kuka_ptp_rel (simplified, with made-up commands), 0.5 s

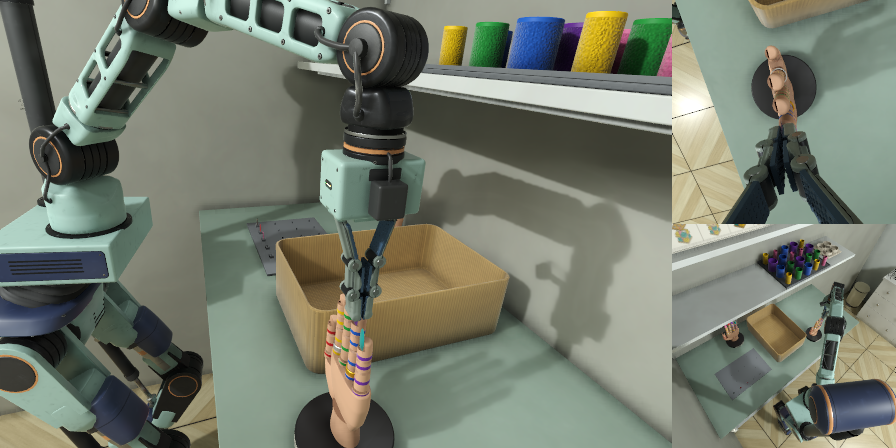R joints 33 43 -17 62 12 77 31, 488 -409 262, 0 0 -100, 98 19 0, 1. Torso joints 351. Base. Camera 377 -792 531, 18 90 -39, 98 -17 6

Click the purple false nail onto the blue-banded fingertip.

PTP_REL {A1 0.01, A2 0.54, A3 0.09, A4 0.85, A5 0.12, A6 -1.29, A7 -0.14}
GRIP(0.0)
